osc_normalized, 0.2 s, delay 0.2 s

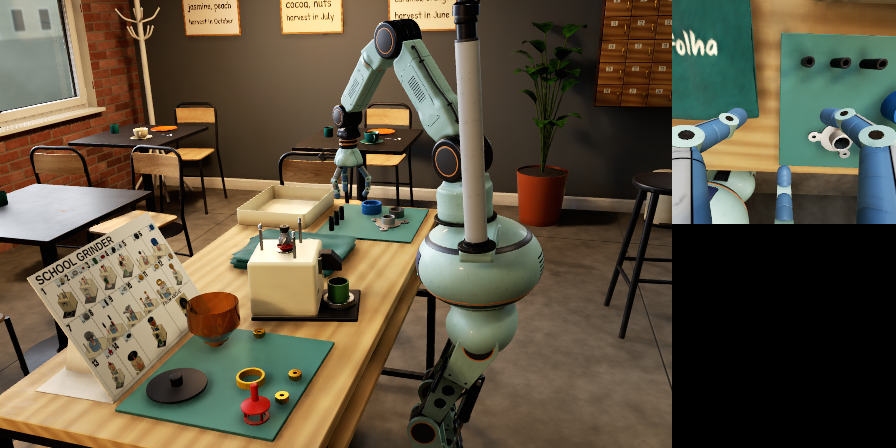R 385 -280 164, 0 1 -100, -48 -88 -1, 89, tips 0 -53 147, 46 26 147, -45 26 147. Base. Camera -187 1616 738, 29 -90 -33, -95 -30 -3

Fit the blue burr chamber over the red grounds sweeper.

[-0.006, -0.281, -0.082, -0.001, 0.001, 0.019, -0.25, 0.000, 0.000, 0.000, 0.000, 0.000, 0.000, 0.000, 0.000, 0.000, 0.000, 0.000, 0.000]
